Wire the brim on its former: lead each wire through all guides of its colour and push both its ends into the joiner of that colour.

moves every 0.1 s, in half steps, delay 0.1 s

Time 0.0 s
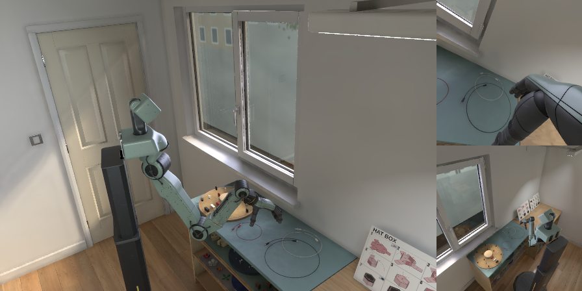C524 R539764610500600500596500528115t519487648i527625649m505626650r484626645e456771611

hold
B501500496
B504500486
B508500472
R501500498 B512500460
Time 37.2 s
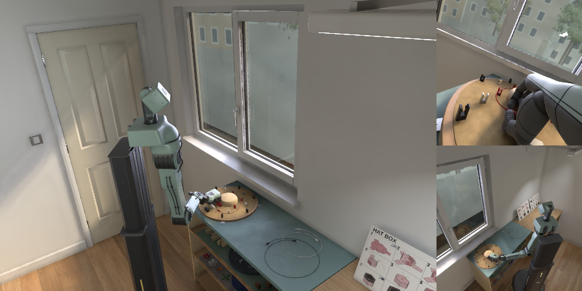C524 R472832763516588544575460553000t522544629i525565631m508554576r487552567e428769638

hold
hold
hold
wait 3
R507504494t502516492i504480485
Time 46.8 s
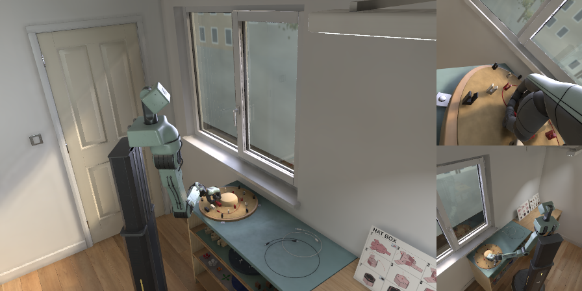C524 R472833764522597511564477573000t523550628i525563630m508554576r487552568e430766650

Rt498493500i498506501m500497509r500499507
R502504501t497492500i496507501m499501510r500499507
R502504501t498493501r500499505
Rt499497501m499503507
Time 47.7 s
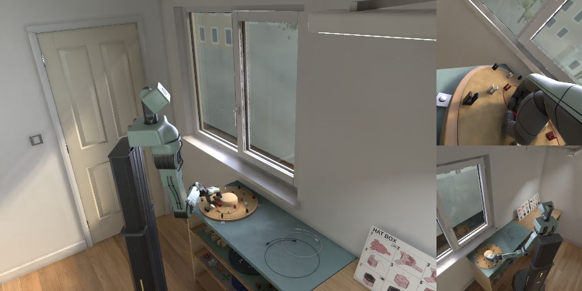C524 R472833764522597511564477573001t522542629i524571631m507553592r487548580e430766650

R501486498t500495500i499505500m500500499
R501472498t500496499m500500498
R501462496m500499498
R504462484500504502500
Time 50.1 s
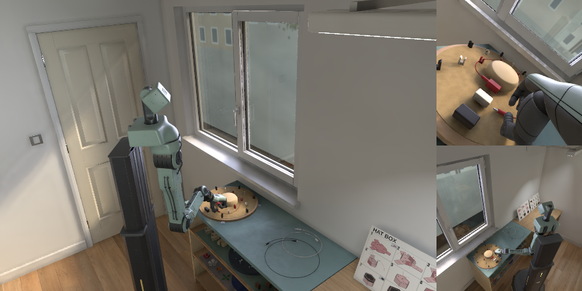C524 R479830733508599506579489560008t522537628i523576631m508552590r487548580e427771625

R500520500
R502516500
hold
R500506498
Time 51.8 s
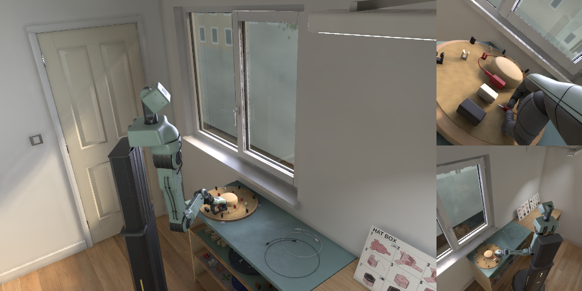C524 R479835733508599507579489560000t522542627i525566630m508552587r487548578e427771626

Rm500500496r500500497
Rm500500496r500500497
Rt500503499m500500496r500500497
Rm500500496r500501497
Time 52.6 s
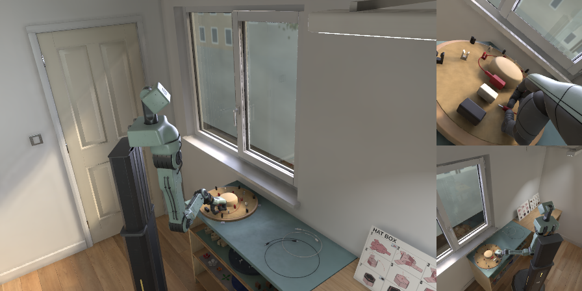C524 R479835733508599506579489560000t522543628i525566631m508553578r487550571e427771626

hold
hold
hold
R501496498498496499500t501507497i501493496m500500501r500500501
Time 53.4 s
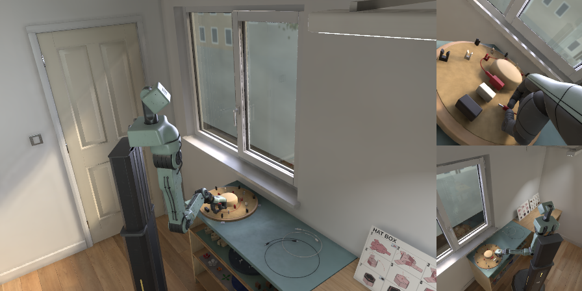C524 R480832732512599505572488569000t522544628i525566631m508553578r487551570e427771624

R505484486493470487500
R505484488493470487500m500501499
R505482488493470487500
R505484486493470487500
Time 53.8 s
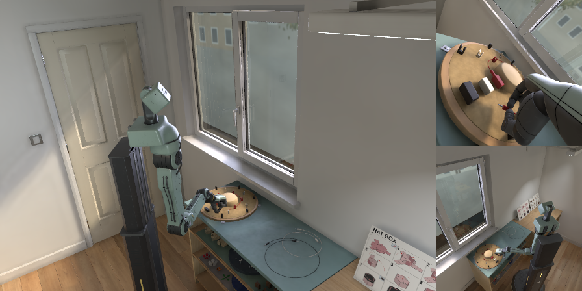C524 R481828729521598502553487584000t522544628i526566631m508554576r487551568e426771620

R503482489493474489500
R500480498494486493500
R494478510496498499500
R489474523499514504500
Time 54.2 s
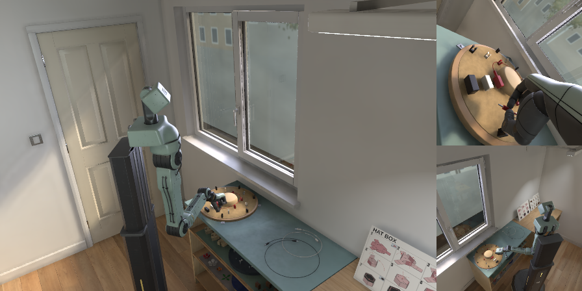C524 R482824728527596501539488591000t522544628i526566631m508554576r487551568e425771618

R485472532502526508500
R484468535502530510500
R483468533503530512500
R484464529504524517500
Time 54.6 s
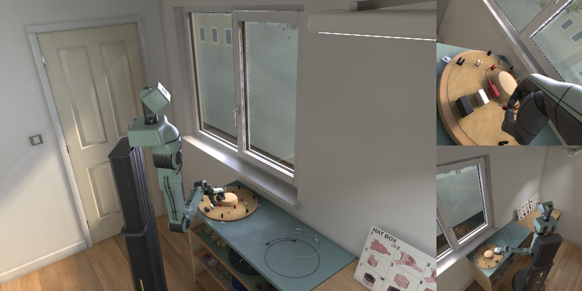C524 R478817734521598498556490582000t522544628i526566631m508554576r487551568e427771625

R485462524506516523500
R488458519507510527500
R492460516505506528500
R498468517497502521500
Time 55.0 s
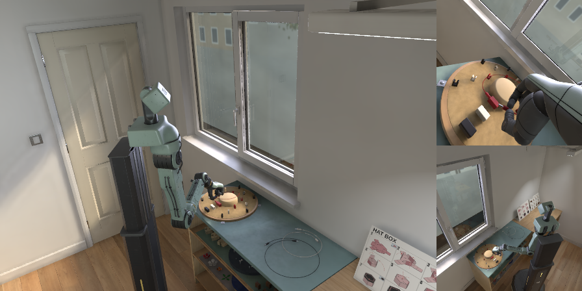C524 R475810739505600501566496575000t522544628i526566631m508554576r487551568e429770632

R502480518487500514500
R509492520479498505500
R515500521472496497500
R515502519469494493500
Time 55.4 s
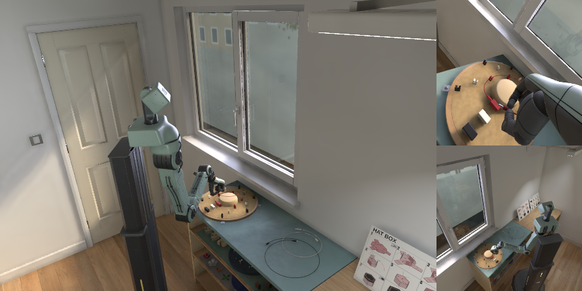C524 R475806743495599490566511574000t522544628i526566631m508554576r487551568e434768643

R514502515471494493500
R511502512478496493500
R506500509486498495500
hold
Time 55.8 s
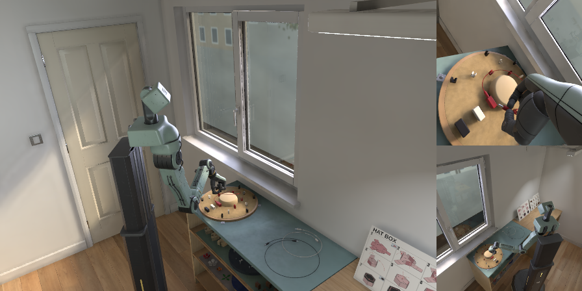C524 R478806746500596471564522573000t522544628i526566631m508554576r487551568e437763656

R502500500
R502500500500500500500t503515492
hold
hold
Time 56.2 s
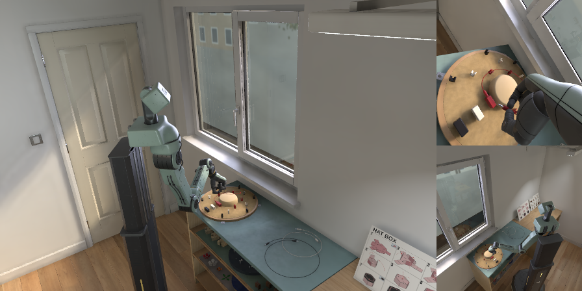C524 R479806746500595469564523573000t523544628i526566631m508554576r487551568e437762658

hold
hold
hold
hold
hold
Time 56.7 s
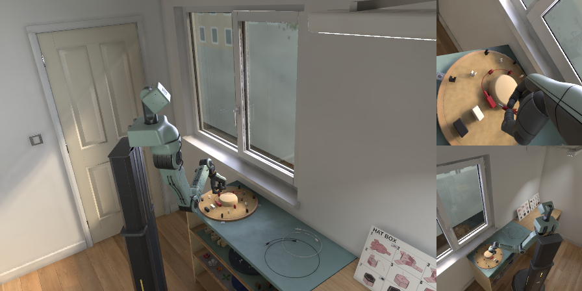C524 R479806746500595470564523573000t523544628i526566631m508554576r487551568e437762658

R499506502506498499500
R499514504512494497500
R497520505514492497500
R497524503514492497500
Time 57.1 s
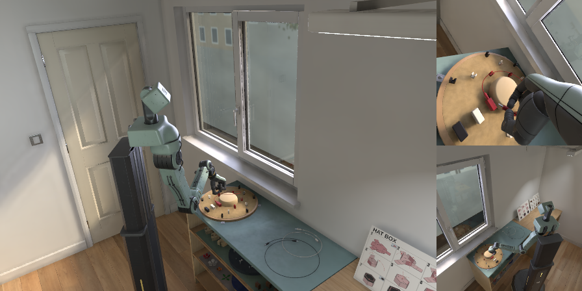C524 R479808747502596474563519575000t523544628i526566631m508554576r487551568e437763656

R499528502512496499500
R498532499508500500500
R496534499
R495536497504500499500
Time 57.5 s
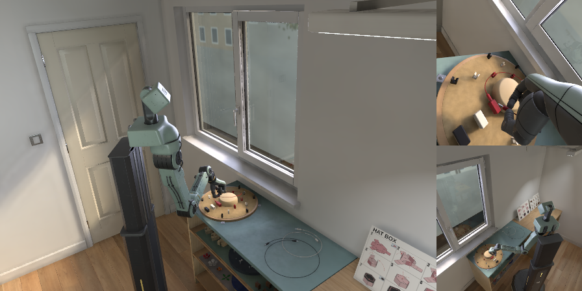C524 R478815747504598482561512578000t523544628i526566631m508554576r487551568e435765650

R497532497501502498500
R497526497498504499500
R499522496495506497500
R497520497493504498500
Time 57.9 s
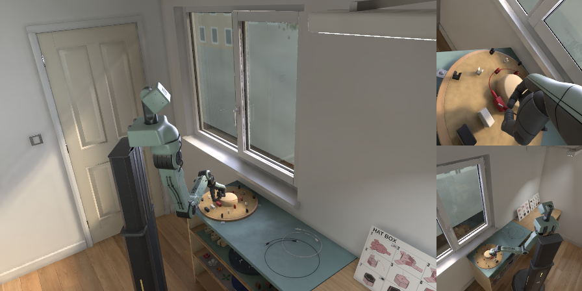C524 R478821747505598481563512577000t523544628i526566631m508554576r487551568e434766649

R495516503493496498500
R494510508493492498500
R496500509498494500500
R502490508506500507500
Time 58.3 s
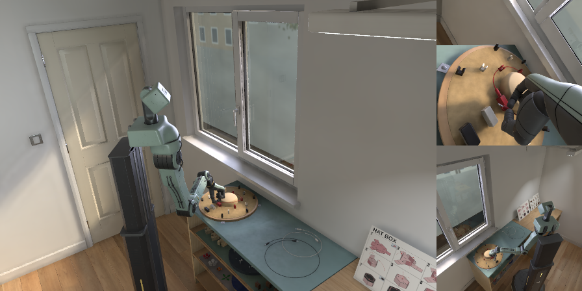C524 R477825747507597476561515578000t523544628i526566631m508554576r487551568e434765652

R511480503513510511500
R518474498518520516500
R521472495519524518500
R519472495519524518500
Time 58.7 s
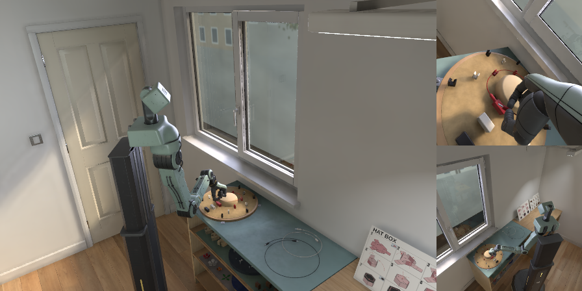C524 R479820748496599487567512573000t523544628i526565631m508554576r487551568e436765650

R520472497521526518500
R519472495521526518500
R517474496518524516500
R517474496518524516500
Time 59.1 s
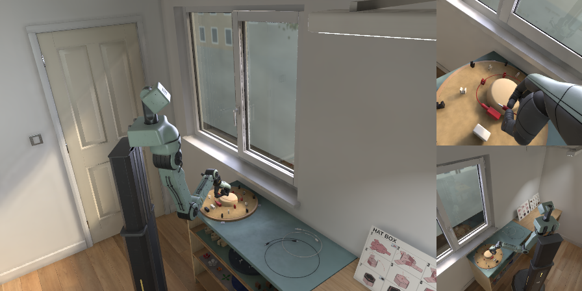C524 R482814748482598505579512561000t523544628i526566631m508554576r487551568e437766646

R517478496518522514500
R514482497513516511500
R506490499508510506500
R502496500
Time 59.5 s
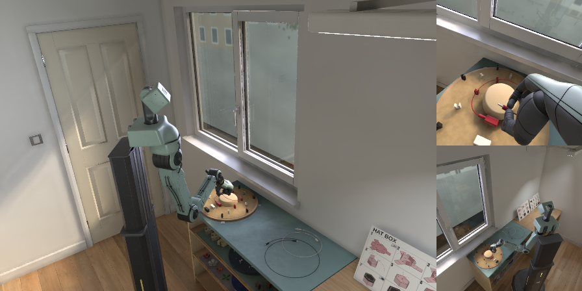C524 R485809748474595519585513550000t523544628i526566631m508554576r487551568e438767643

hold
hold
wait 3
R498510500500500502500
R497520503
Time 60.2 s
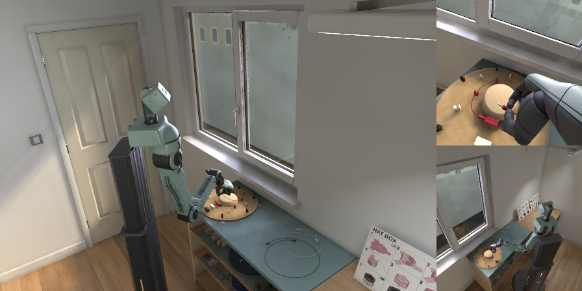C524 R485809748474594520586513550000t523544628i526566631m508554576r487551568e437767642

R495528503502502501500
R495530503502502501500
R495526503505502505500
R497516505509504510500
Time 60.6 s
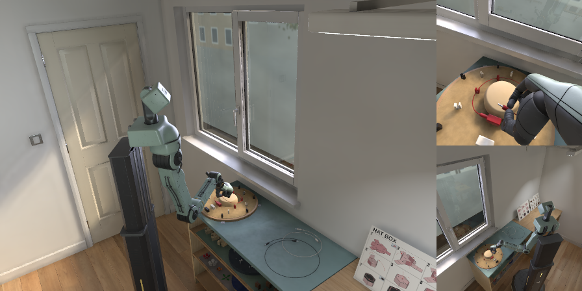C524 R484815749473594521586514549000t523544628i526565631m508554576r487551568e437768642

R499506504513506517500
R501496506516506523500
R510494506513506519500
R516494504509506512500
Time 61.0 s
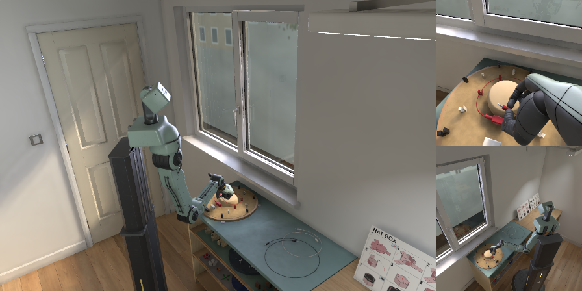C524 R484816751463587531586520548000t523544628i526565631m508554576r487551568e438768640

R509496502504504501500
R499498496500502492500
R489500490495500487500
R484504485490498484500
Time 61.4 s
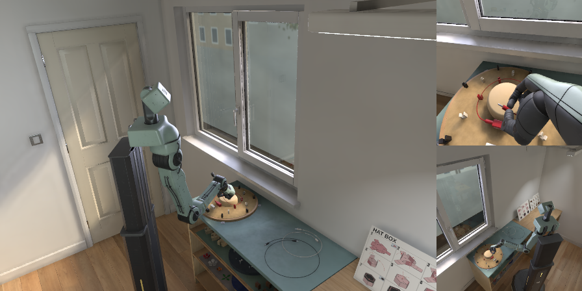C524 R485815751462585535587520546000t523544628i526565631m508554576r487551568e438768640

R487504491493498487500
hold
hold
hold
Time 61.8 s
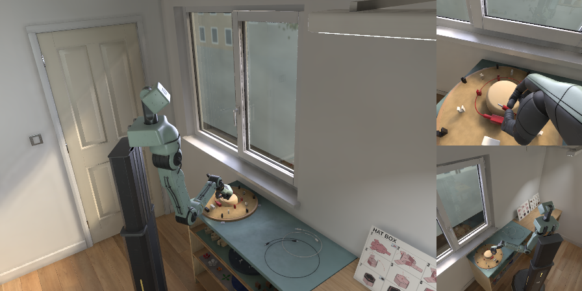C524 R483816749469590531588515546000t523544628i526565631m508554576r487551568e436769638

hold
hold
hold
hold
R503500503500498502500
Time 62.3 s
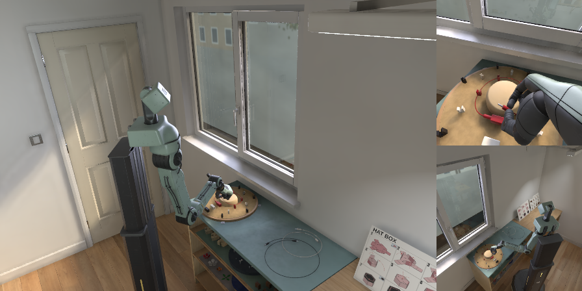C524 R483816749468590531588515546000t523544628i526565631m508554576r487551568e436768638

R506502507500496502500t503516492
R509504510500494502500
R510502514501496504500
R507498511502500508500
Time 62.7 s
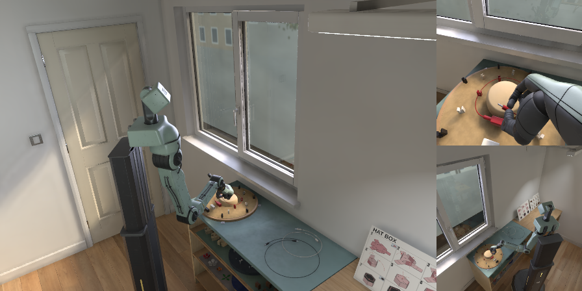C524 R484817750466589530586516548000t523544628i526566631m508554576r487551568e437768640

R503494505504506509500
R502490500504512509500
R497490495506514507500
R492498492504510491500
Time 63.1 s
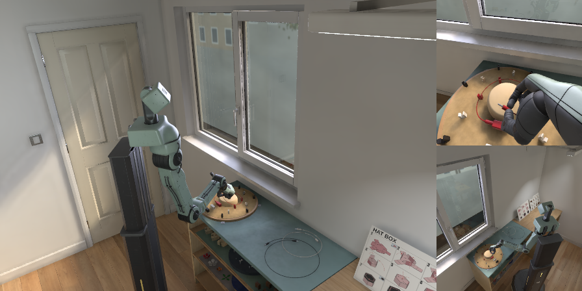C524 R485815752462586534587521545000t523544629i526566631m508554576r487551568e439767641

R487508489500504475500
R487510489497502472500
R490510492498502476500
R495506495
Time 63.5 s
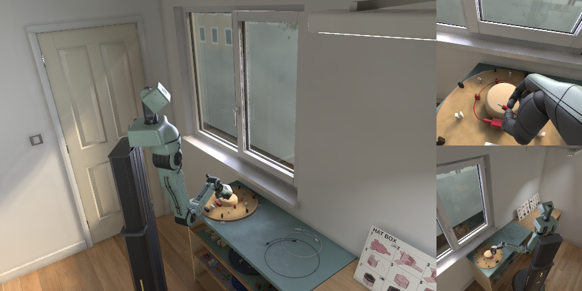C524 R484816750473589536591511541000t523544629i526566631m508554576r487551568e434769636

R498502499501500496500
hold
hold
hold
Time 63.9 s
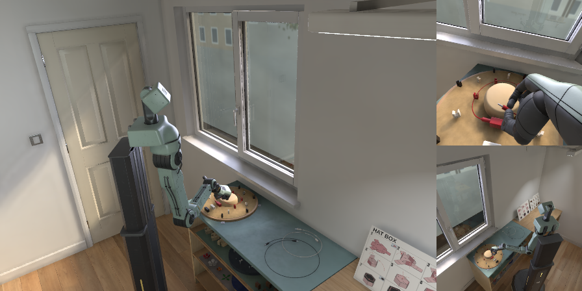C524 R483817750481591536591503540000t523544629i526566631m508554576r487551568e432770634

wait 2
R505500503501498506500
R508500508503496512500
R511498512503494514500
R513498511504494516500
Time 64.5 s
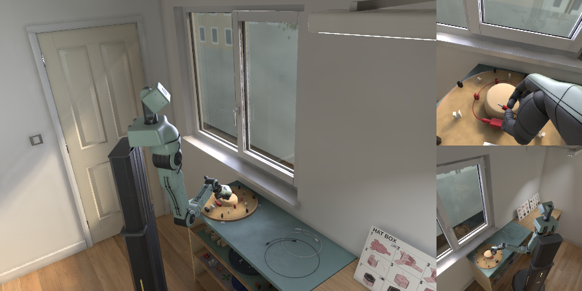C524 R484817751477590537591506542000t523544629i526566631m508554576r487551568e434769636

R510494508504496517500
R505492503504500517500
R499488496505504513500
R496488491504504509500
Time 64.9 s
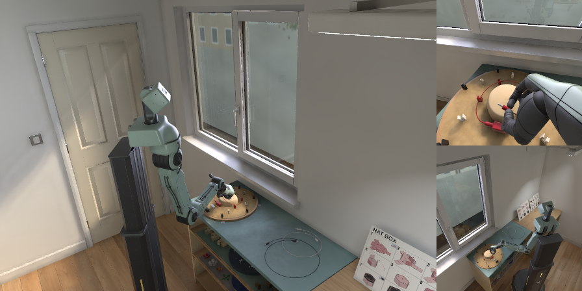C524 R485816752465585539588516545000t523544629i526566631m508554576r487551568e437768639

R489498488501498494500
R486508487499492478500
R486514487498490474500
R489510490497492478500
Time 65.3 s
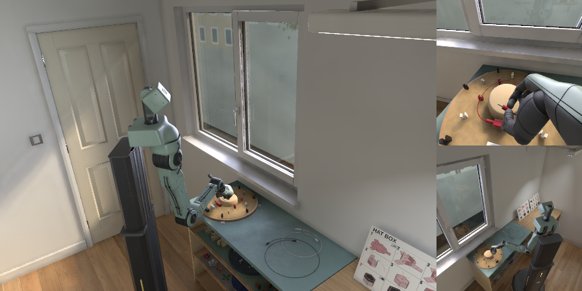C524 R484815751466585540588514545000t523544629i526566631m508554576r487551568e434769635

R494506493499496488500
hold
hold
R500500500
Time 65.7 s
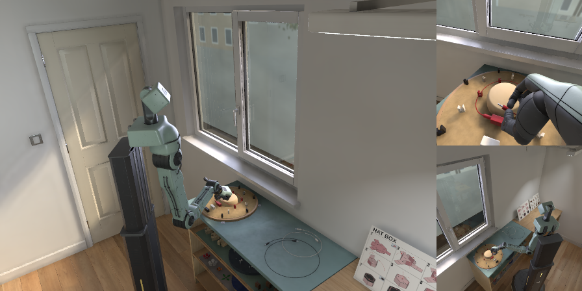C524 R482817748476590537587503549000t523544629i526566631m508554576r487551568e432770632

hold
hold
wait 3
R503500503499498502500
R508500506499494506500
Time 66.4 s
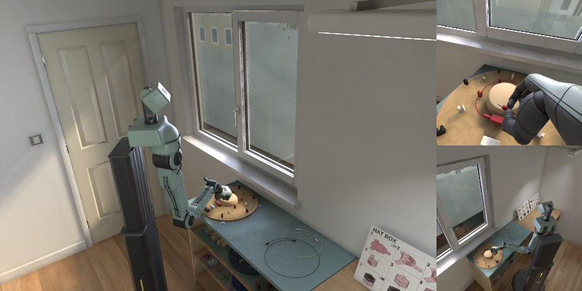C524 R482817749475589537587504549000t523544629i526566631m508554576r487551568e432770632

R513500509500492510500
R513500511499492511500
R510498508499496513500
R505492505499500513500
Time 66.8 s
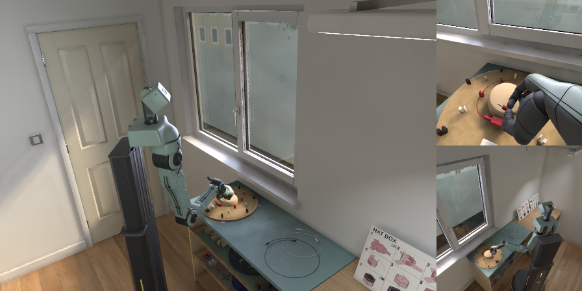C524 R485817751467588535584510554000t523544629i526566631m508554576r487551568e436769636

R498492499499504511500
R493490496500510508500
R490496494499512496500t503516491
R490504494498510482500
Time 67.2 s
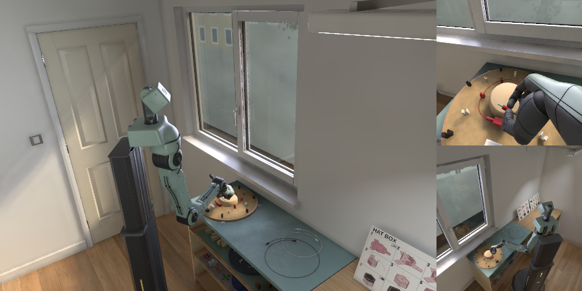C524 R484816750462585536585517551000t523544629i526566631m508554576r487551568e437768638

R491508496499508478500
R493506498499506480500
R495504497499504488500
hold
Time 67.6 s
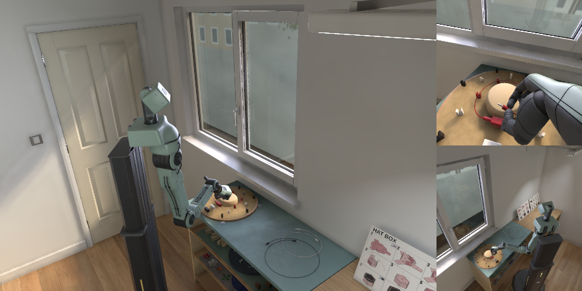C524 R483817750478590537589504545000t524544629i526566631m508554576r487551568e433770634

hold
hold
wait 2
R507488494495500497500
R513476486490502492500
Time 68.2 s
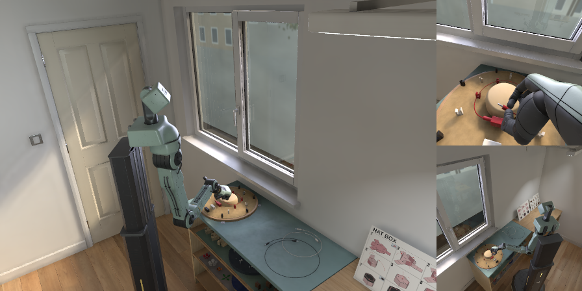C524 R483817749478590537590503544000t524544629i526566631m508554576r487551568e432770634

R518466481485504489500
R519462479483504488500
R518464481485504489500
R515474484487502491500
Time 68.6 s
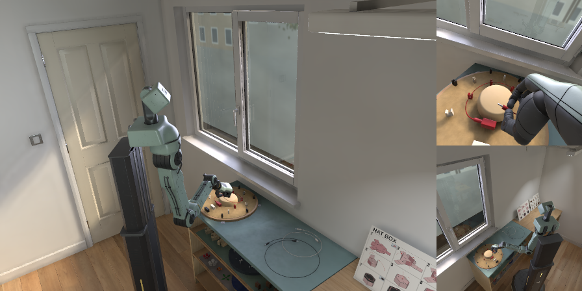C524 R487810745486595528591501542000t524544629i526566631m508554576r487551568e433769635

R508486492490500494500
R503494497
hold
hold
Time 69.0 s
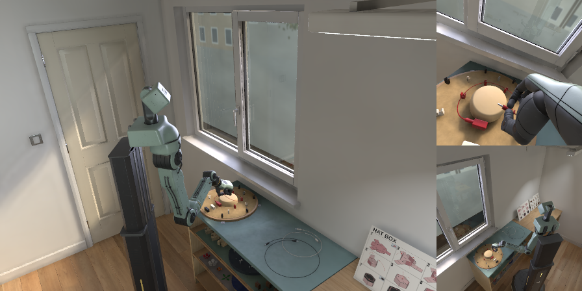C524 R489807743490597522591500541000t524544629i526566631m508554576r487551568e433769637

hold
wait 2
R499504502
R497508505502500501500
R496512507502498501500
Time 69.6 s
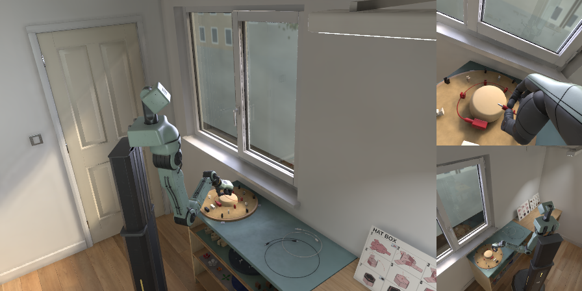C524 R489807743490597522591500541000t524544629i526566631m508554576r487551568e434769637

R496514507502498501500
R496514507502498501500
R496514507502496501500
R496516507
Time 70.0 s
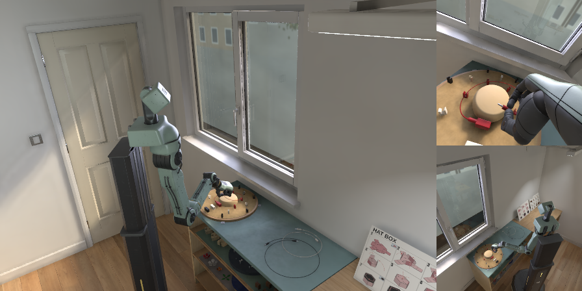C524 R488810745488597523591501542000t524544629i526566631m508554576r487551568e434769637

R496516507502498501500
R496514507502498501500
R495514505502498501500
R496514507502498501500
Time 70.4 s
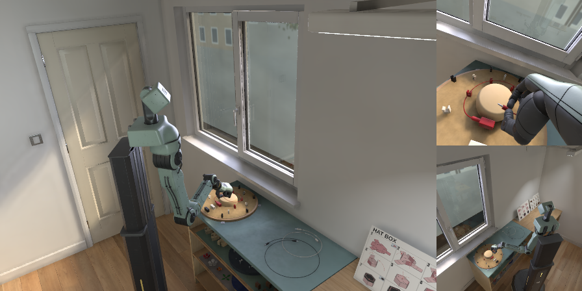C524 R487814746487596525590501544000t524544629i526566631m508554576r487551568e434769637

R495512505503498503500
R488508503503500503500t503516490i502486492
R486506501503504505500
R487498505506506507500
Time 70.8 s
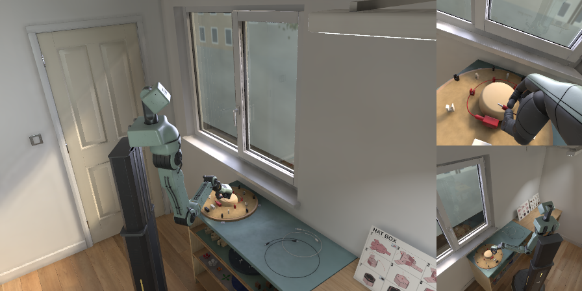C524 R485816748485595526589502545000t524544629i525566631m508554576r487551568e433769637

R492492510506506509500
R498492507
hold
R500500500
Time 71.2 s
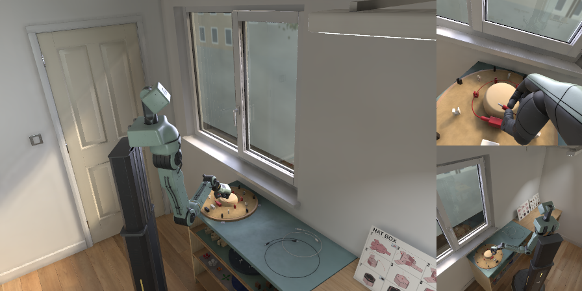C524 R483815749481593530591505542000t524544628i525566631m508554576r487551568e433769637

hold
hold
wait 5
R501502504500498502500
R504506507501496504500
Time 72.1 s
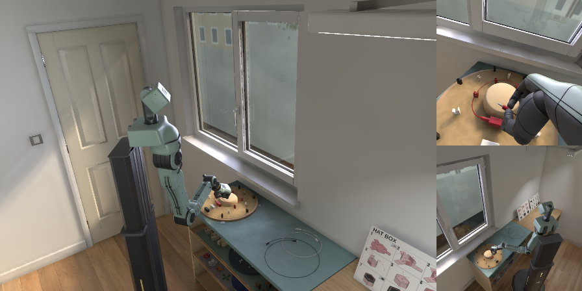C524 R483815749481593530591505542000t524544628i525566631m508554576r487551568e433769637

R507508511501494504500
R505508513501492506500
R505510513501492506500
R505508511503494505500
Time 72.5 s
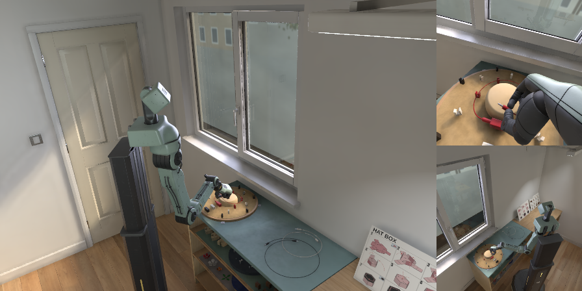C524 R484817752476592530588508546000t524544628i525566631m508554576r487551568e435768639

R502502508502500510500
R499494502501508512500
R496490499504512509500
R493492496507514502500
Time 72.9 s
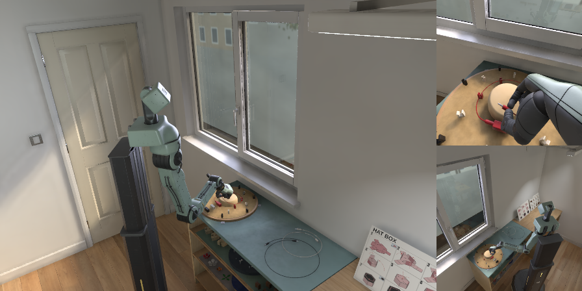C524 R484817754470590531588513546000t524544628i525566631m508554576r487551568e437768641

R491500488509512487500
R490504484513508476500
R490506486512506474500
R491504490509504477500
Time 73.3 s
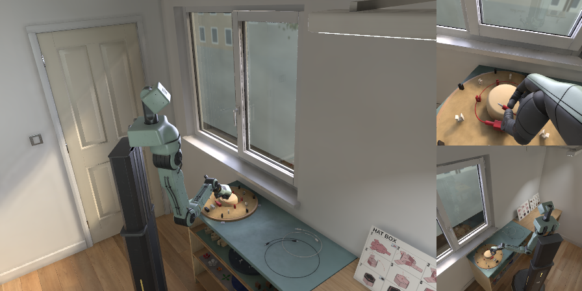C524 R483817752480589540592503539000t524544628i525566631m508554576r487551568e432769635

R495502495505502486500
R500502498
hold
hold
